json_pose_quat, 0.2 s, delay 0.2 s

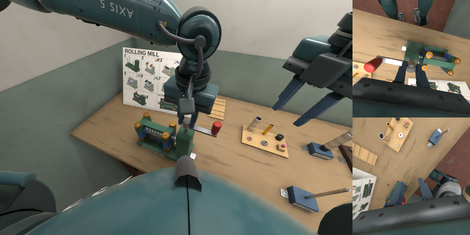R 293 -218 302, 1 0 -100, -89 -45 -1, 37. L 325 -10 216, -1 1 -100, 34 94 1, 23. Base. Head 4 48. Camera 107 6 474, 67 5 -74, 7 -100 0
{"right": {"position": [0.293, -0.218, 0.302], "rotation": [0.003, -0.851, 0.525, -0.003], "gripper": 0.037}, "left": {"position": [0.325, -0.010, 0.216], "rotation": [0.004, -0.173, -0.985, -0.005], "gripper": 0.023}, "base": [0.000, 0.000, 0.000], "head": [0.068, 0.839]}

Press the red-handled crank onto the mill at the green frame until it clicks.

{"right": {"position": [0.294, -0.218, 0.302]}, "left": {"position": [0.323, -0.007, 0.211], "rotation": [0.007, -0.175, -0.985, -0.002], "gripper": 0.013}, "head": [0.068, 0.837]}
